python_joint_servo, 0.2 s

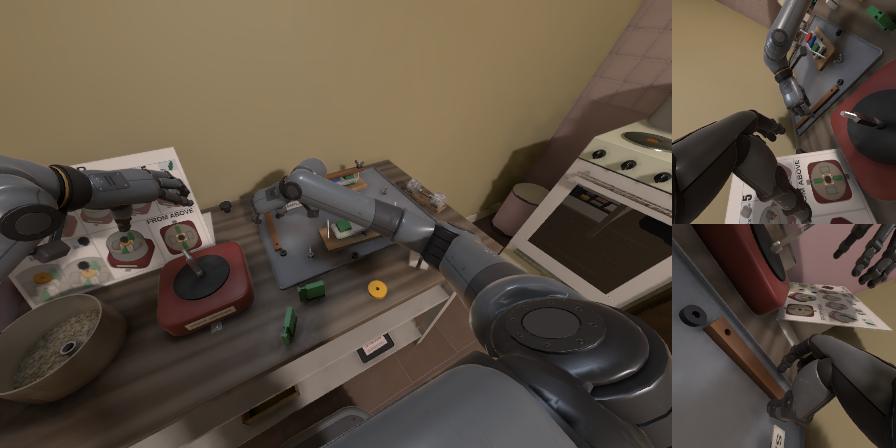R joints 45 39 -40 93 69 -52 -49, 677 -58 34, 47 7 -88, 9 99 12, 26, tips 17 17 124, 26 75 125, 6 44 75, -13 40 67. L joints 39 60 -21 123 67 -67 -25, 600 158 196, 51 10 -86, -31 95 -8, 96, tips 17 13 122, 29 -106 123, 6 -107 125, -18 -107 121. Torso joints 589. Base. Camera 125 -34 507, 65 -29 -70, -41 -91 0
right.servo_j([0.784, 0.683, -0.691, 1.624, 1.209, -0.911, -0.855])
right.gripper.move(0.026)
right.move_thumb(0.017, 0.017, 0.124)
right.move_index(0.026, 0.075, 0.125)
right.move_middle(0.006, 0.044, 0.075)
right.move_ring(-0.013, 0.040, 0.067)
left.servo_j([0.676, 1.043, -0.372, 2.140, 1.174, -1.176, -0.438])
left.gripper.move(0.096)
left.move_thumb(0.017, 0.013, 0.122)
left.move_index(0.029, -0.106, 0.123)
left.move_middle(0.006, -0.107, 0.125)
left.move_ring(-0.018, -0.107, 0.121)
torso.move(0.589)
base.move(0.000, 0.000, 0.000)

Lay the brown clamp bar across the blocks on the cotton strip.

right.servo_j([0.783, 0.681, -0.699, 1.626, 1.181, -0.911, -0.825])
right.gripper.move(0.023)
right.move_thumb(0.017, 0.020, 0.124)
right.move_index(0.026, 0.072, 0.125)
right.move_ring(-0.013, 0.040, 0.066)
left.move_index(0.029, -0.106, 0.124)
